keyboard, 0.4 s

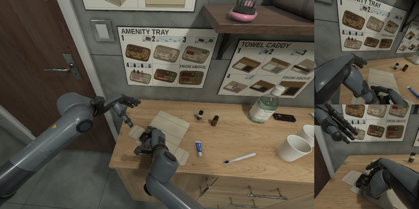R -51 562 337, -53 77 35, 39 -15 91, 49, tips 17 27 123, 29 103 124, 6 81 129, -13 38 59. L -98 427 379, 70 71 -7, -10 -1 -100, 96, tips 17 13 122, 29 -106 123, 6 -107 125, -18 -107 121. Base. Camera 1387, 0 71 71, 100 0 0

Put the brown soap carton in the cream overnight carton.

R> z14 thumb 4 -11 0 middle 0 12 -1
